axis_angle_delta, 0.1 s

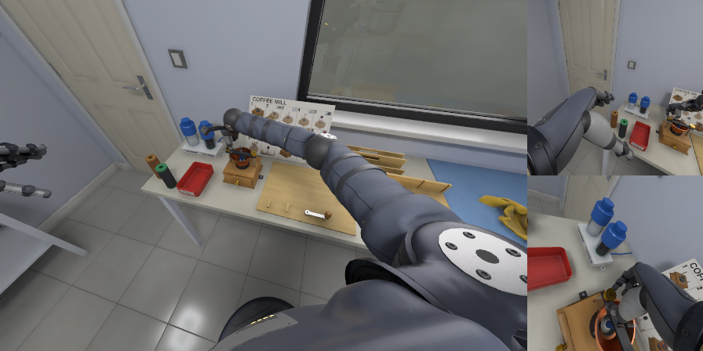R 747 -141 157, 0 -1 -100, 100 0 0, 15, tips 15 26 124, 15 68 125, 6 43 73, -10 41 63, -21 39 58. L 542 296 401, 28 -70 -65, -95 -12 -28, 96, tips 15 12 123, 21 -106 124, 4 -106 125, -13 -107 122, -28 -104 102. Base. Head -24 49. Camera 122 -32 672, 60 -27 -75, -41 -91 0

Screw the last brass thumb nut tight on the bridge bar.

right position: -0.1 0.1 0.0; rotation: -0.01 0.01 1.00 0.7; gripper: 1.5; thumb: 0.0 0.0 0.0; index: 0.0 0.0 0.0; middle: 0.0 0.1 0.1; ring: 0.0 0.0 0.1; little: 0.0 0.0 0.1
left position: 0.0 0.0 0.0
base: 0.0 0.0 0.0
